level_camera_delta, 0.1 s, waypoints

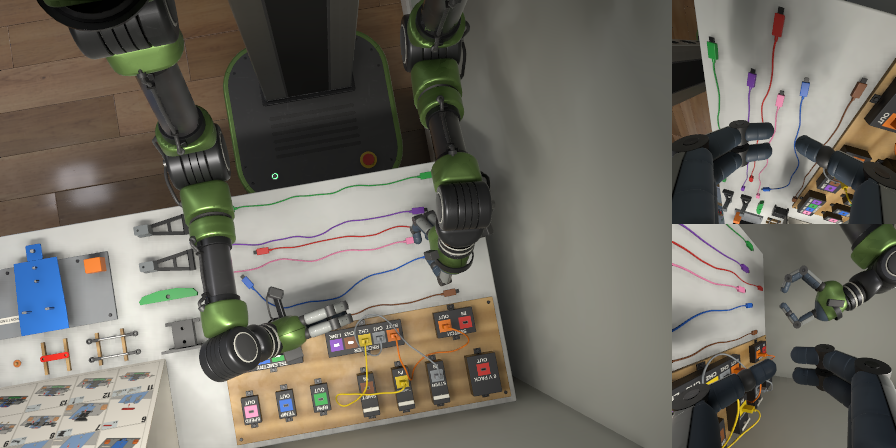R 26 1247 -60, 91 25 31, 22 -97 13, 14, tips 0 -16 129, 12 15 131, -12 15 130. L 169 1298 56, -24 97 6, 31 13 -94, 21, tips 0 20 130, 12 -18 130, -12 -18 131. Base. Camera 1401, 0 100 8, 100 0 0

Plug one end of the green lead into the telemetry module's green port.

R500499499500500500501t500499500i500501500m500500500 L510510570499502497500t500499500i500500500m500500500 B500501500
